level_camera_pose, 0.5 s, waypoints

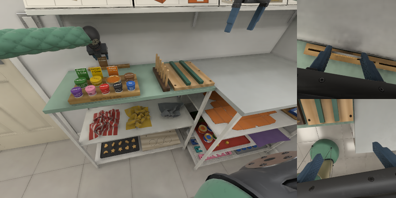R 357 89 516, 0 100 0, 94 0 34, 110. L -321 312 770, -13 79 60, 98 0 20, 63. Base. Camera 398, 0 67 74, 100 0 0
R589522379500600500594500534110 L420578443487579560598500520063 B500500500

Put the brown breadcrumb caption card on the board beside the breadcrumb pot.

L420576442487579560598500520048
